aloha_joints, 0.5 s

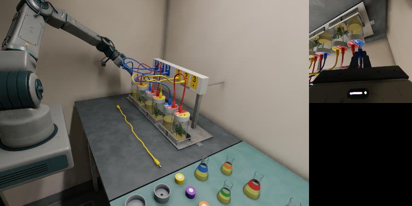R joints -80 50 -50 89 -9 33 78, 587 373 202, 67 -23 -71, 35 93 4, 12. Torso joints 595. Base. Camera 166 -609 495, 48 76 -43, 86 -51 6
[-1.389, 0.880, -0.867, 1.561, -0.157, 0.576, 1.354, 0.11, 0.595, 0.000, 0.000, 0.000]

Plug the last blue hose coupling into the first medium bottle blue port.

[-1.422, 0.985, -0.953, 1.575, -0.213, 0.467, 1.405, 0.00, 0.595, 0.000, 0.000, 0.000]
